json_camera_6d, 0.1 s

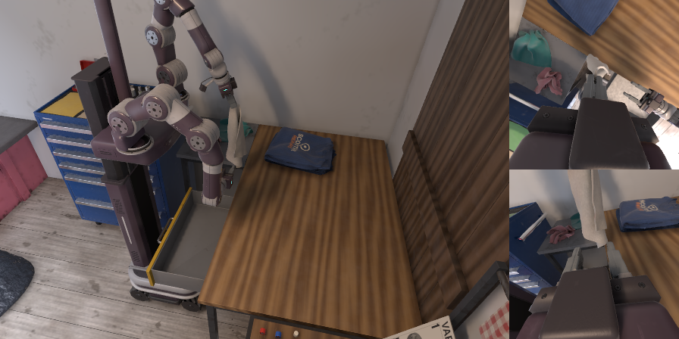R -122 -4 1410, 18 -48 86, 98 14 -12, 47. L -92 -283 1400, 30 64 71, 15 70 -70, 3. Base. Camera 1865, 3 -77 -64
{"right": {"position": [-0.122, -0.004, 1.410], "rotation": [0.063, -0.867, -0.494, 0.982, 0.141, -0.123], "gripper": 0.047}, "left": {"position": [-0.092, -0.283, 1.400], "rotation": [0.943, -0.313, -0.110, 0.151, 0.700, -0.699], "gripper": 0.003}, "base": [0.000, 0.000, 0.000]}

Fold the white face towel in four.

{"right": {"position": [-0.122, -0.003, 1.410], "rotation": [0.063, -0.867, -0.494, 0.982, 0.142, -0.123], "gripper": 0.047}, "left": {"position": [-0.092, -0.283, 1.400], "rotation": [0.943, -0.314, -0.109, 0.152, 0.699, -0.699], "gripper": 0.001}, "base": [0.000, 0.000, 0.000]}
